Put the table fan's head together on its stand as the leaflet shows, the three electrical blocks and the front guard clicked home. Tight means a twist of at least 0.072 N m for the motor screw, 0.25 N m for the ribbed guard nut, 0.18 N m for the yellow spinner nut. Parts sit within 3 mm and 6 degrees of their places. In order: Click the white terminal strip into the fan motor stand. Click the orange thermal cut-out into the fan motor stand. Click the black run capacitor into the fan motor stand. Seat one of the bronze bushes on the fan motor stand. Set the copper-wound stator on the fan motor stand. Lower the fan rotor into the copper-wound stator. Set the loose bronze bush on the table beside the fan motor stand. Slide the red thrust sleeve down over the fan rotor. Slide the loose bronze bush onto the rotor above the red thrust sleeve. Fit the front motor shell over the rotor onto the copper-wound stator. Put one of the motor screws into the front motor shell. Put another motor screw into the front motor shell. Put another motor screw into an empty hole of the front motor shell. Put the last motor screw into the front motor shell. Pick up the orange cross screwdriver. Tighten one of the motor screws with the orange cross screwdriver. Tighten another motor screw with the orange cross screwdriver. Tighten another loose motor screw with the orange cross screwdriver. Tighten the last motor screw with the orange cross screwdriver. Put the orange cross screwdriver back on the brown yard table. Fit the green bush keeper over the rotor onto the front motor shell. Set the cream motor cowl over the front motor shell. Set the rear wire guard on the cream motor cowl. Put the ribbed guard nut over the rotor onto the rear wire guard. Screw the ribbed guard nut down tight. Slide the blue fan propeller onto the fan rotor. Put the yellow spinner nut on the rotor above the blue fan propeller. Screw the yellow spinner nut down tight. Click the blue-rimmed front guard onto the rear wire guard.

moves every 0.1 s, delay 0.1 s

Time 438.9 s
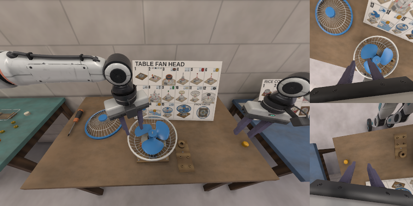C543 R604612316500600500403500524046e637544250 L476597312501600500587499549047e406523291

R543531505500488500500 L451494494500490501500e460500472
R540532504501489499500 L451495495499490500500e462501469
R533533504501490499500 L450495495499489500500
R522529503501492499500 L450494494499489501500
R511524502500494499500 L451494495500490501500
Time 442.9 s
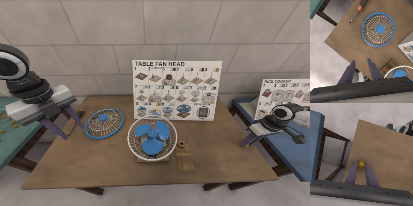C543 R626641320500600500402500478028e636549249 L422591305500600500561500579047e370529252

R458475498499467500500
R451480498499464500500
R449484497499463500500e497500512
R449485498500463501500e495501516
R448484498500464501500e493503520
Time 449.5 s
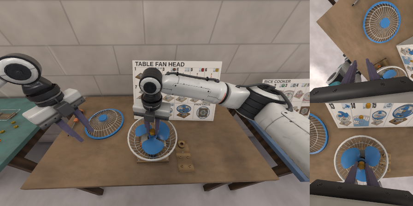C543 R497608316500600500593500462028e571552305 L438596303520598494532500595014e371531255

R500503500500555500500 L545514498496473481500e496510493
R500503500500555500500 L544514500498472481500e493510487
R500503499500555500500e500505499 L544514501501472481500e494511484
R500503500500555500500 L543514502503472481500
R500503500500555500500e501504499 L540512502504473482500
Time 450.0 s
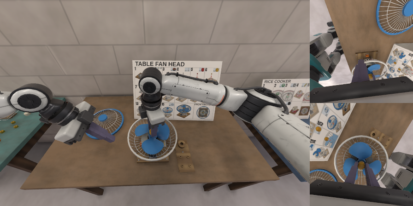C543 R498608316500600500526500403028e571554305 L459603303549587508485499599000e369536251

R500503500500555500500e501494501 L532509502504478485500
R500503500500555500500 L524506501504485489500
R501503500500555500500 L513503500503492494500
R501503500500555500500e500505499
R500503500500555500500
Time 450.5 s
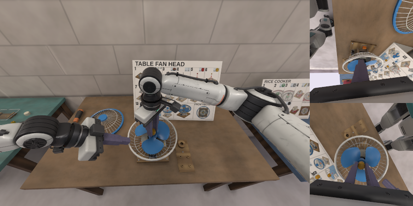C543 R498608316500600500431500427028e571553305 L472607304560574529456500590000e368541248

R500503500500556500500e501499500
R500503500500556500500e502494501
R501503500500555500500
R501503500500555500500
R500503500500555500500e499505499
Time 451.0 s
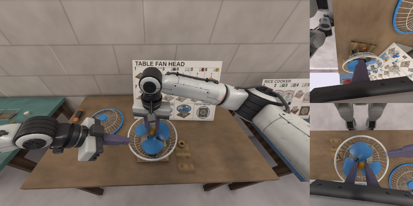C543 R498608316500600500402500521028e571553305 L472607304560574529456500590000e368541248

R500503500500555500500
R500503500500555500500
R500503500500555500500
R500503500500551500511e499506499
R500503500500532500500
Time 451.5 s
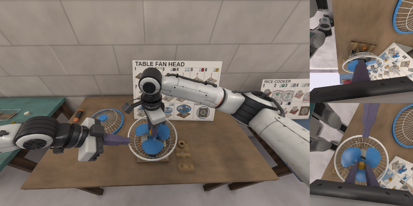C543 R497608316500600500466500594028e570556305 L472607304560574529456500590000e368541248

R501503500500512500500
hold
hold
hold
R499500499500497500500
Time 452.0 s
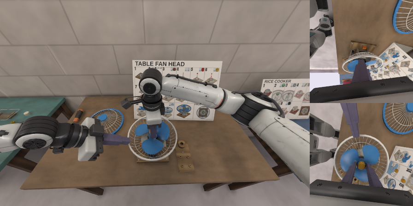C543 R498609316500600500485500599039e570557304 L472607304560574529456500590000e368541248

R499500499500478500500
R500499500500457500500
R500499500500447500500
R500500500500446500500 L501500500
R500500500500446500500e502493501
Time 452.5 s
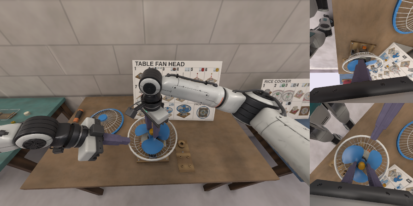C543 R497609316500600500429500571039e570555305 L472607304560574529456500590000e368541248

R500500500499446500500
R501500500500446500500
R500499501500446500500
R500499501500445500500
R500500500500445500500e502492501
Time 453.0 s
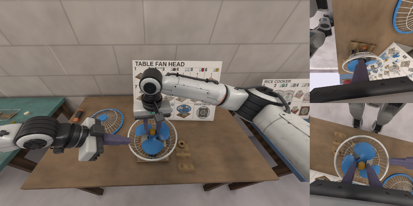C543 R498609316500600500403500477039e571553305 L472607304560574529456500590000e368541248

R501500500500446500500
R500499500500446500500
R500500500500446500500
R500500500500446500500
R500500500500446500500
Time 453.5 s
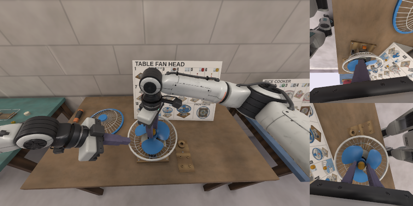C543 R498609316500600500479500402039e572550306 L473607304560574529456500590000e368541248

R500500500501446500500e499493501
R500500500501445500500
R500500500500445500500
R500500500500446500500
R500499500500446500500
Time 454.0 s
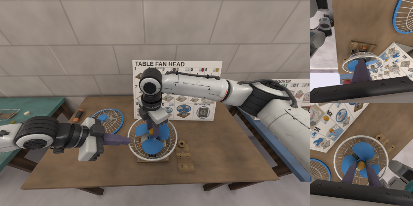C543 R498609316500600500565500424039e572548306 L473607304560574529456500590000e368541248

R500499500500446500500
R499500500500446500500e501496500
R499500500500446500500
R500500500500446500500
R500500500500445500500
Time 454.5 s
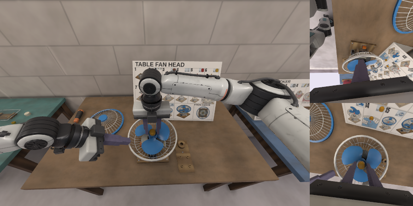C543 R497609316500600500599500516039e572547306 L472608304560574530456499590000e368541248

R500500500500445500500 L500500500
R500500500500446500500
R500500500500450500461e502496500
R500499500500468500500
hold
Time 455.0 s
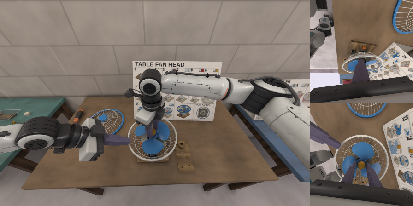C543 R498609316500600500544500590039e572546306 L472608304560574529456499590000e368541248

R500500500
hold
hold
hold
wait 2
R500502500500508500500 L504507507500505500500
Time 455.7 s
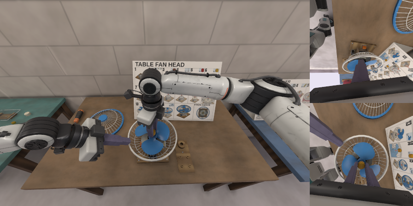C543 R497609316500600500540500592029e572545306 L472608304560574529456500590000e368541248

R500503500500519500500 L508513513500509500500
R500503501500534500500 L512517512500507500500
R500503501500548500500 L514518508
R500503500500555500500e501502500 L514518505
R501503500500556500500 L513516505500500500500
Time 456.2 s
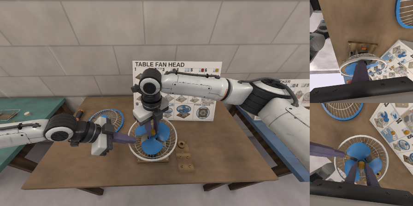C543 R497609316500600500584500554029e572547306 L478616309562574524465500594000e372543258

R501503500500556500500 L508509503
R500503500500556500500 L503502502
R500503500500556499500
R500503500500556499500e499502500
R501503500500556500500
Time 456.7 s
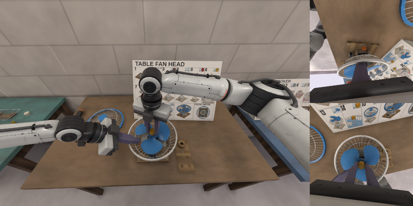C543 R497608316500600500589500455029e572547306 L481618310562574524465500594000e375545263

R501503500500556500500 L500500500
R501503500500556500500
R501503500500556499500e498502500
R501503500499556499500
R501503500499556500500
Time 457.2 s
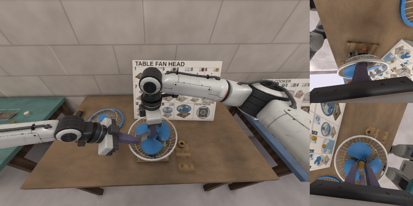C543 R497608316500600500506500400029e572548306 L481618310562574524465500594000e375545262

R501503500500556500500
R501503499500556500500
R500503499499556500500e498503500
R500503500499556500500 Le500496501
R500503500499556500500
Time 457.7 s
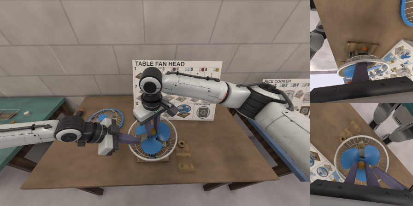C543 R497608316500600500417500444029e571550306 L481618310562574524465500594000e375545262

R500503499500556500500
R500503499500556500500
R500503500499556500500
R500503500499556500500
R500503499500556500500
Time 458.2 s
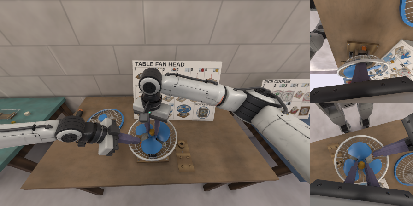C543 R497608316500600500410500543029e571554305 L481619310562574524465500594000e375544263

R500503499500556500500e500507499
R500503500500553500510
R500503500500533500500
R500503500500512500500
hold
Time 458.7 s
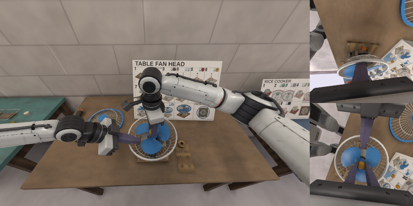C543 R498608316500600500469500595029e570556305 L481618310562574524465500594000e375544263

hold
hold
R500500499500496500500
R500500500500478500500
R500500500500459500500
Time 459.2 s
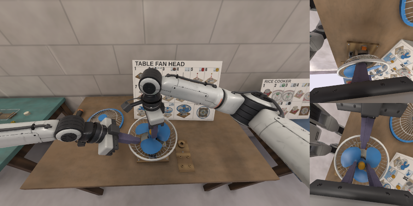C543 R498609316500600500464500593039e570557304 L481618310562574524465500594000e375544263

R500500500500450500500
R500500500500448500500e503492501
R500499500500447500500
R500499500500447500500
R501500500500447500500
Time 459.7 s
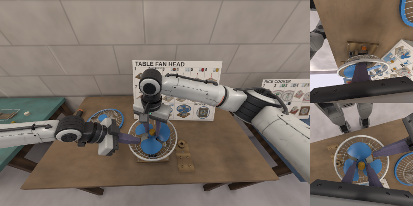C543 R497609316500600500403500525039e571554305 L481618310562574524465500594000e375544263

R501500500500448500500
R500500500500448500500
R500500500500447500500e501493501
R500500500500447500500
R500499501500448500500
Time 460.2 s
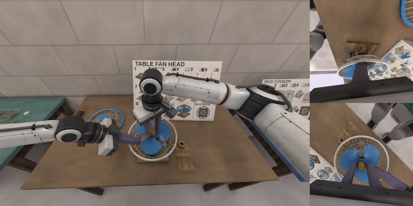C543 R498609316500600500426500433039e572551305 L481618310562574524465500594000e375544263

R500500500500448499500
R500500500500447499500
R500500500500447500500
R500500500500448501500e501493501
R500500500500448500500
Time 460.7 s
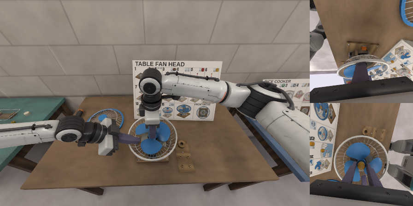C543 R498609316500600500516500401039e571550306 L481618310562574524465500594000e375544263

R500499500500447500500
R499499500500447500500
R500499500500448500500
R500500500500448500500
R500500500500447500500e501496500
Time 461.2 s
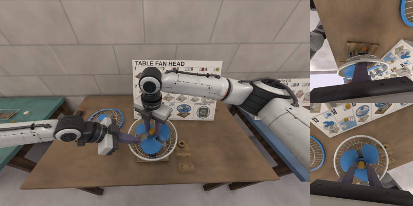C543 R498608316500600500591500459039e572547306 L481618310562574524465500594000e375544262

R500500501500447500500
R500500500500448500500
R500500500500448500500
R500500500500451501500
R500500500500469501500e502496500
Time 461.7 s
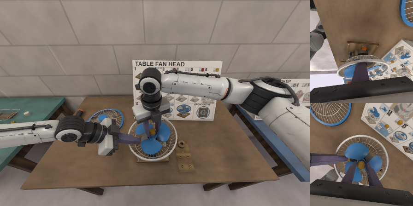C543 R498608316500600500585500553039e572546306 L481618310562574524465500594000e375544263

R500500500500489500500
hold
R500500500500500500461
hold
hold
hold
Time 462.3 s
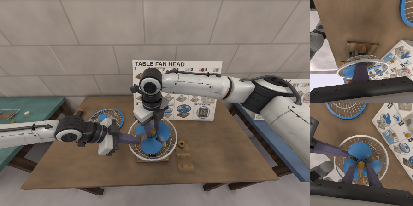C543 R498608316500600500574500568039e572545306 L481618310562574524465500594000e375544263

hold
hold
hold
hold
R500501500500508500500
R500503500500519500500
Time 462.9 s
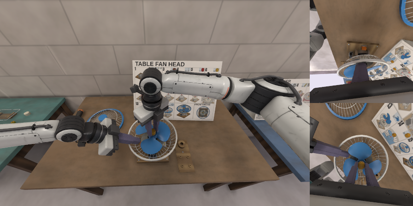C543 R498608316500600500575500566027e572545306 L481618310562574524465500594000e375544263

R500503500500534500500
R500503500500546500500
R500503500499551500500
R500503500500553500500e499502500
R500503500500554500500
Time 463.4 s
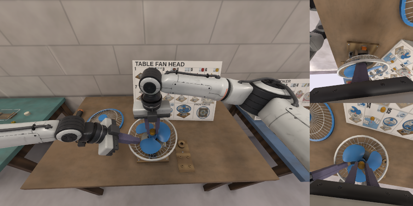C543 R497608316500600500600500498027e572547306 L481618310562574524465500594000e375544263

R500503500500553500500
R501503500500553500500
R501503500500553500500
R501503500500553500500e500502500
R501503500500554500500
